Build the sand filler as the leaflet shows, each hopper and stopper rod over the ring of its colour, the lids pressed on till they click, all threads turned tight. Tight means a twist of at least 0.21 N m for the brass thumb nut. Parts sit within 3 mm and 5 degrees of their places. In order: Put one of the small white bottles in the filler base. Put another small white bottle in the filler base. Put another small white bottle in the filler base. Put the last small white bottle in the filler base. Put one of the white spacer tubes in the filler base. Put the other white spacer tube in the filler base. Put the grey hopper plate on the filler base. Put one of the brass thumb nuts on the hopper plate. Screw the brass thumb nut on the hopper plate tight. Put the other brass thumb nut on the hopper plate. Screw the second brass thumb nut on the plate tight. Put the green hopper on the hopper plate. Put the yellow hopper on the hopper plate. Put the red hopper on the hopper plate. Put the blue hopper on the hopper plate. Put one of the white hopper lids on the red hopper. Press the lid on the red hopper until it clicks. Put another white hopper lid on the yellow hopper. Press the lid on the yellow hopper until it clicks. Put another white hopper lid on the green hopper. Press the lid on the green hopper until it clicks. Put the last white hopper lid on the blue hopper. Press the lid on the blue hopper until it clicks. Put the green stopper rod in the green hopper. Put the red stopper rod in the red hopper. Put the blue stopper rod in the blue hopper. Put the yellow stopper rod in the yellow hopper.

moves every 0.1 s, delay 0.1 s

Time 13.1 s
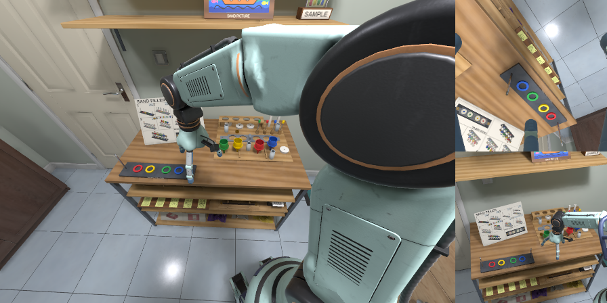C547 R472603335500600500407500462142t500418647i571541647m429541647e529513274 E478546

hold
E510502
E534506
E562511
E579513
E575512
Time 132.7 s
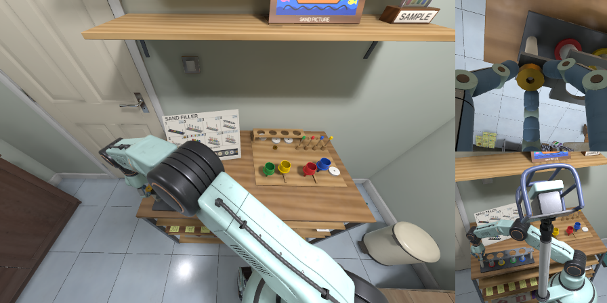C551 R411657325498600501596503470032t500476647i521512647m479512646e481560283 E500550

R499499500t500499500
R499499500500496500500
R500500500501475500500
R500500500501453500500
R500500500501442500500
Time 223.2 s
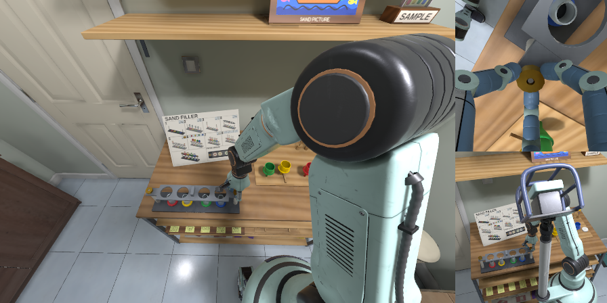C551 R509658321497600497503503600023t500480646i517510646m483510646e532521281 E500550

R500499499499560498500t500510495i486492492m512490493
R500499499499559498500
R499499499498559499500
R499499499498560499500
R499499500499559498500
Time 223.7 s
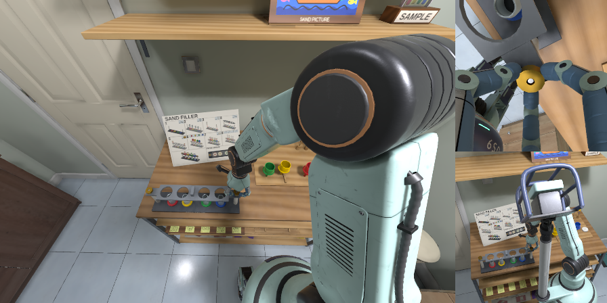C551 R509658321497600497591504541023t500480645i517510646m483510646e532521281 E500550

R499499500499560498500
R499499500499560499500
R499499500499559499500
R499499500498556498500t500508497i490494495m509492495
R499499500499535499500t500503499i496498499m503497499
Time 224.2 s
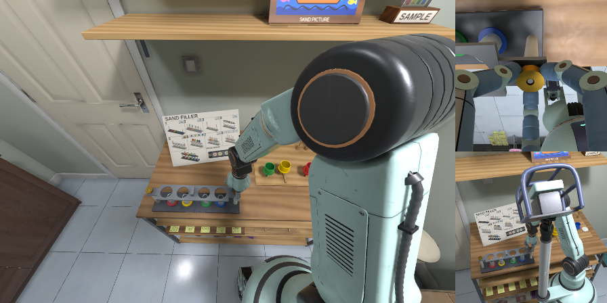C551 R509658321498600497578500437023t500480645i517510646m483509646e532521281 E500550

Rt500499500i501501500m499501500
Rt500497500i502502500m497502500
Rt500496500i503502500
hold
Rt500499500
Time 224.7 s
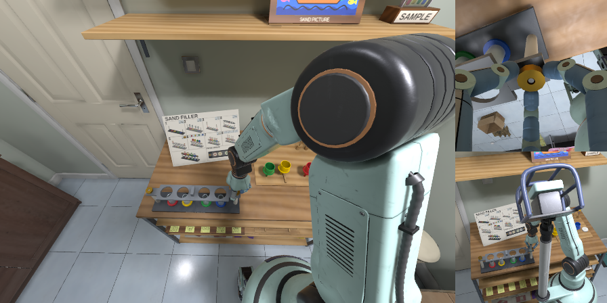C551 R508658321497600497563500422030t500476646i520512646m481511646e532521281 E500550

Rt500499500i502501500m498501500
R500500500500496500500m497501500
R500500500500476501500t500498500i502501500
R500500500501454501500
R500500500502445501500t500499501m499501501
R500500500501443502500
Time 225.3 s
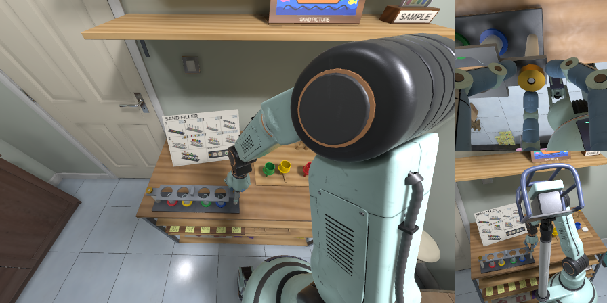C551 R508658321498600497586501449036t500474646i522513646m478512646e532521281 E500550

R500500500501441502500
R501500501501441502500
R500500500502442502500
R500500500502442502500
R500500500501443502500
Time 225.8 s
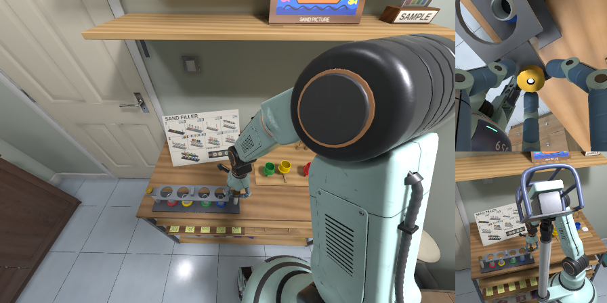C551 R508658321497600498579503562037t500474647i523513646m477513647e532521281 E500550

R500500500501442502500
R500500500501442502500
R500500500502442501500
R500500500502442501500
R500500500501441502500
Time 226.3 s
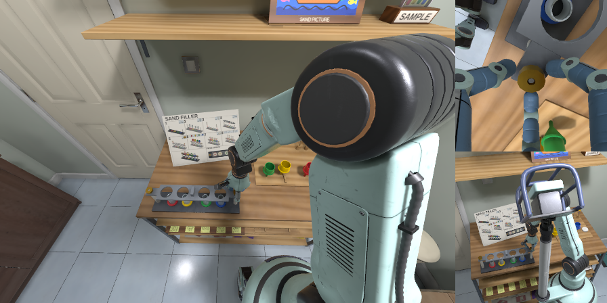C551 R509658321498600497493502600037t500474647i523513646m477513647e532521281 E500550

R500500500501442502500
R500500500502442502500
R500500500502442502500
R500500500501442501500
R500500500501442501500
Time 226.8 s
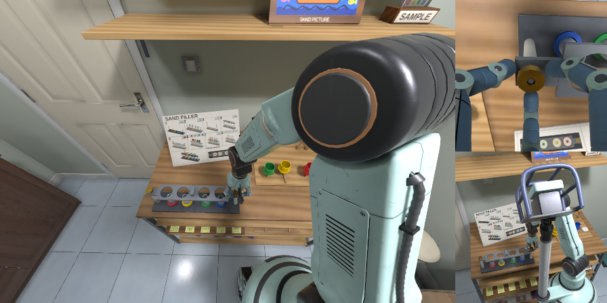C551 R509658321497600498408498539037t500474647i523513646m477513647e532521281 E500550

R500500500502442502500
R500500500502442502500
R500500500501446501500
R500500500501466501500
hold
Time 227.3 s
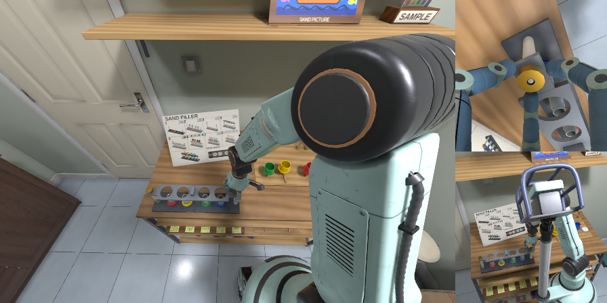C551 R509658321498600497422496438037t500474647i523513646m477513647e532521281 E500550

R500500500500498500500
hold
hold
Rt500507500i496497501m506497500
Rt500504500i498499500m503498499
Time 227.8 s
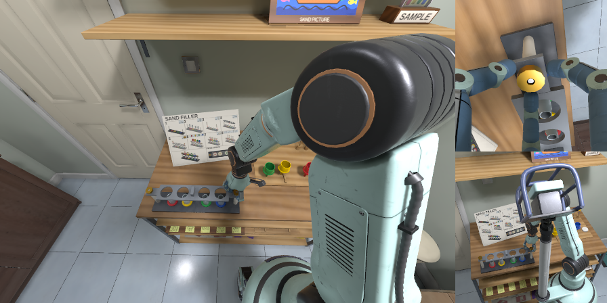C551 R509658321497600497429496430037t500474647i523513646m477513647e532521281 E500550

Rt500509497i490494496m511494495
Rt500506500i495497500m505497500
Rt500500501m500500501
Rt500505498i494496498m506496498
Rt500513493i484491491m515491491
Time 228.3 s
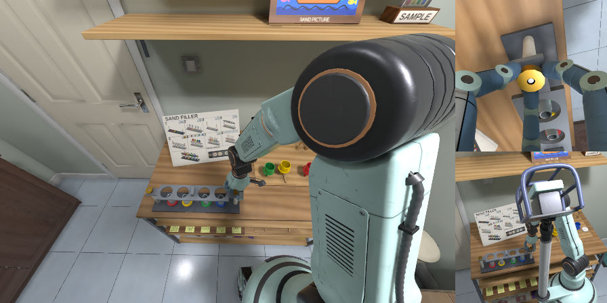C551 R509657321497600497429496430026t500479648i518511647m482511647e532521281 E500550

Rt500517491i481489488m519489488
R500500500500504500500t500513493i486492491m515491491
R500500500500525499500t500512494i486491492
R500499500499547498500i486491492
R500499500498558498500t500513494i485491491m514489491
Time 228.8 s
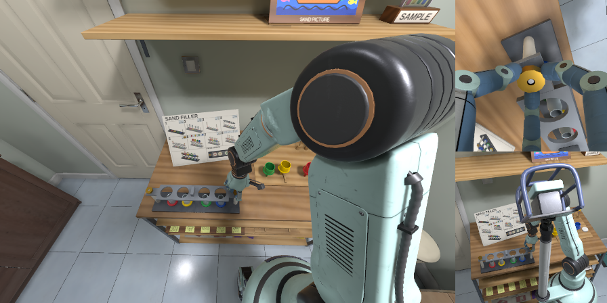C551 R509658321498600498414497449023t500481646i517510646m484511645e532521281 E500550

R500500500498560499500t500515493i482490490m516488490
R500499500499560499500t500517492i480489488m518487489
R500499500499559498500t500518491i479488487m519486488
R500499500498560498500
R500499500498559499500
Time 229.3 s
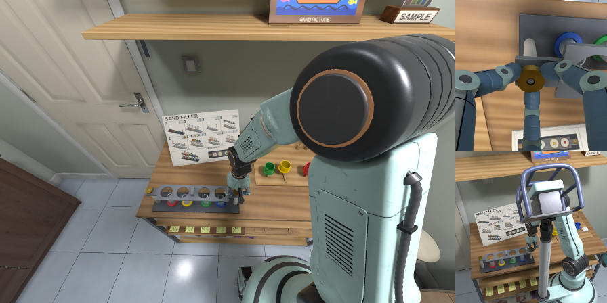C551 R508658321498600498416499555022t500481646i517510646m484510645e532521281 E500550

R500499499498560498500
R500499499498557498500
R500499499499549499500
R500499499499540499500
R500499499499535499500
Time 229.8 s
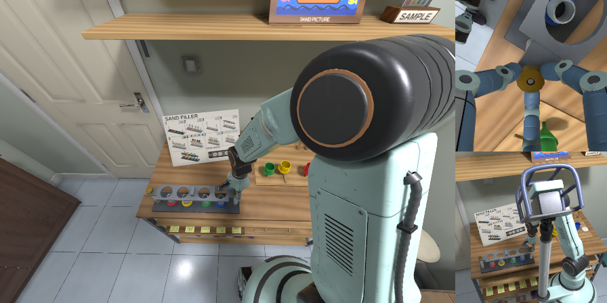C551 R509658321497600497503503600022t500481646i517510645m484510645e532521281 E500550

R500499499499535499500m518485488
R500499499499535499500
R500499499499532499500
R499499499499520500500
hold
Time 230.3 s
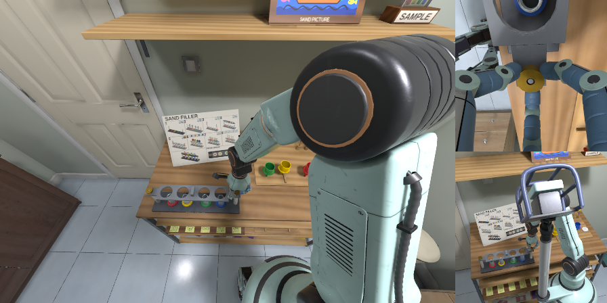C551 R509658321498600497560503580022t500481646i517509645m485511645e532521281 E500550

R500499500500501500500t500517491i478490487m517483488
hold
hold
R499499499499516500500
R499499499499529499500m516483488
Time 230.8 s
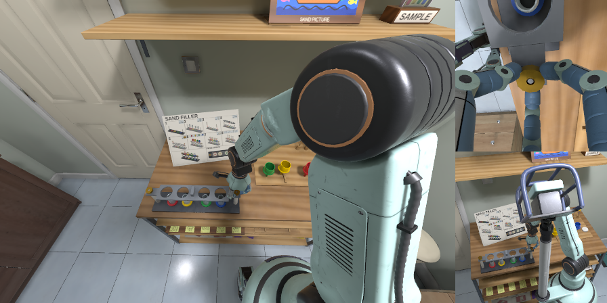C551 R509658321498600497564504577022t500480646i517509645m485511645e532521281 E500550

R499499500499522499500
hold
Ri478491487m515481487
hold
R499499499500503500500
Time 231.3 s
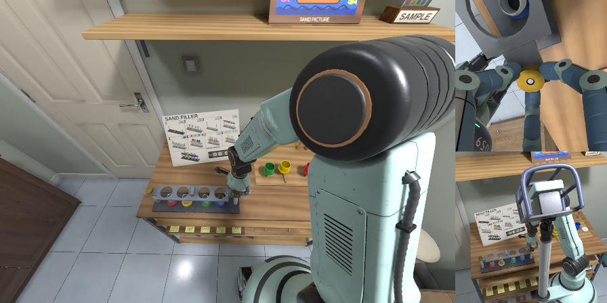C551 R509658321498600497581503559022t500480646i517508645m485511645e532521282 E500550

R499499499500516500500
R499499500500527500500
R499499500499521500500
R499499500499509500500i478493488m514480488
hold
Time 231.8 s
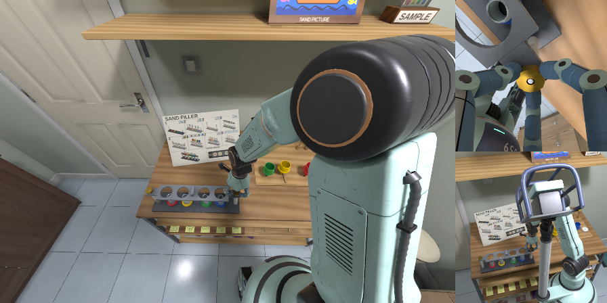C551 R509658321497600497594504535022t500480646i518508645m486512645e532521282 E500550

Ri477494488m513478488
R499499500500503500500
R499499500500516499500
R499499500500528499500
R499499500500521500500i477495488m513477487
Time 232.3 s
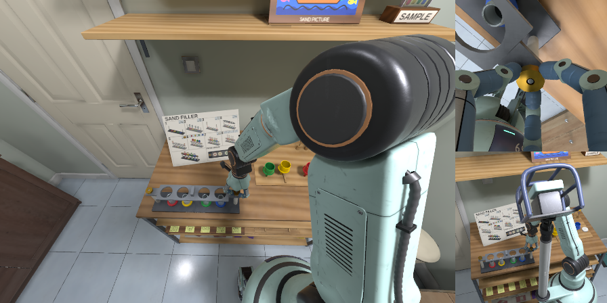C551 R509658321498600497598503520022t500480646i517508645m485512645e532521282 E500550

R499499500500509500500
Ri477496488m512475487
hold
R499499500500503500500
R499499500499516500500
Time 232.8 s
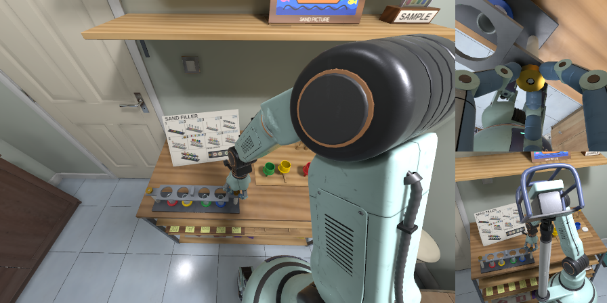C551 R509658321498600497600503506022t500480646i517508645m486512645e532521281 E500550

R499499500499528499500t501518491i477496489m511474487
R499499501500522499500
Ri474495487m515487489
Rt501515492i475492485m513505497
R503500496499501500500t501515493i476487485m507513504
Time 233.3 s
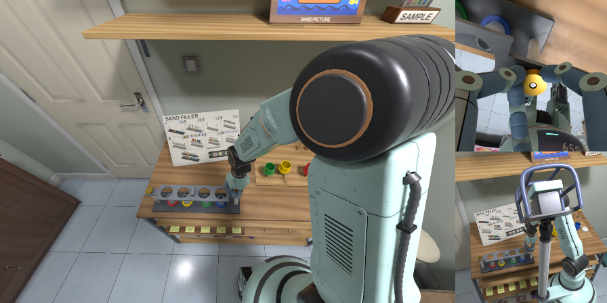C551 R508658322497600498598502479017t500485644i514511645m489488636e532521281 E500550

R503500495t501515493i477486485m508515504
Rt501514493i477485484m509516504
R504500495t501511495i482488489m506510503
R504497495t500503498i493496497m501503501
R504493495t500499500i500501500m499500500
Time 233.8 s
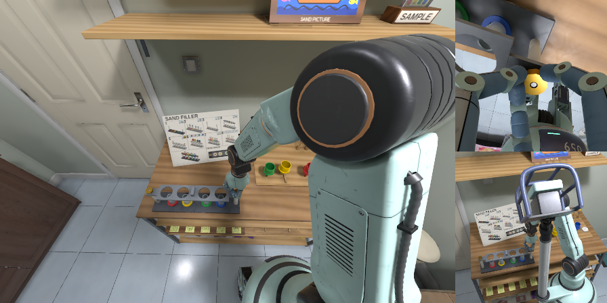C551 R508657322497600498598503478016t500486645i515510646m489489638e532521281 E500550

R504491496t500497499i502503499m497501499
R503492496t500497499i503504499m495502499
R501496499t500492501i506504500m491511505
Rt500492501i505502501m492517507
Rt500494501i504500501m493516507
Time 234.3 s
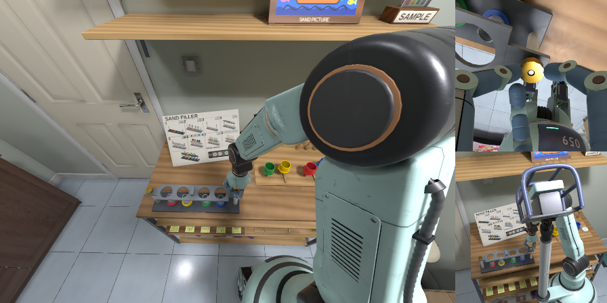C551 R509654321497600497598502479026t500479645i520514645m483495640e533520279 E500550

Rt500496501m496513505
R500499499m497509503
R500492500
R501485501t500493501i506503501m494506501
R506488505500499500500t500486500i512507500m488508500
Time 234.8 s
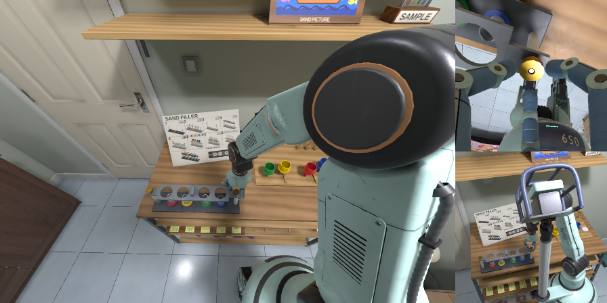C551 R509652321497600497598502479036t500474646i522513646m477512646e534519278 E500550

R513494511500498500500t500487500m489507500
R522501520500497499500t500492500
R530505528501497499500i504502500
R538507533501496500500
R543507537501495500500
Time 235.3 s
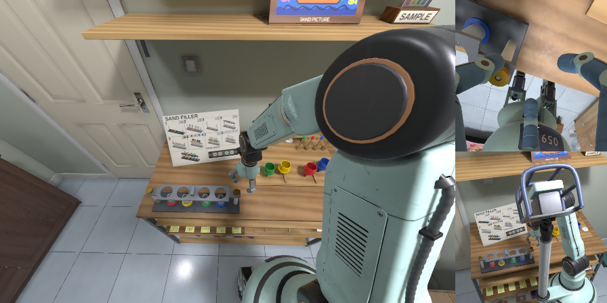C551 R522651333498600498599502484063t500460647i534520646m466519646e540520282 E500550

R544507539501495499500
R543508538501495498500
R543508538502494499500
R542507537502495499500
R536507532501496499500
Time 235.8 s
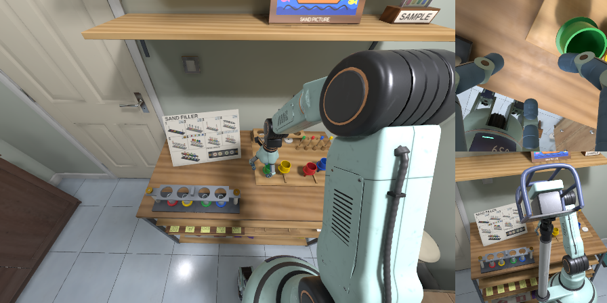C551 R546655354499600499600501494064t500460647i535520646m466520646e549528295 E500550

R527508524501496499500
R516511515
R507513506
R502508502
hold
